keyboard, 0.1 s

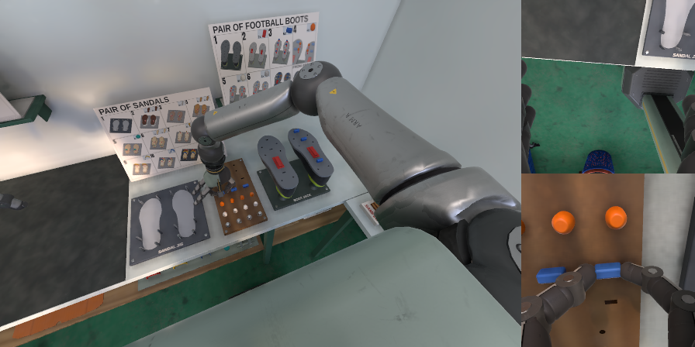R -152 642 390, -4 100 -1, -94 -4 -35, 18, tips 0 -19 144, 23 99 132, 0 17 146, -23 99 132. L -538 328 146, 0 100 0, 93 0 36, 126, tips 0 76 145, 23 -74 147, 0 -74 147, -23 -74 147. Base. Head -21 53. Camera 660, 0 80 60, 100 0 0

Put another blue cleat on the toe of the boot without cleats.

R> r7 x15 index 0 -2 2 ring 0 -2 2
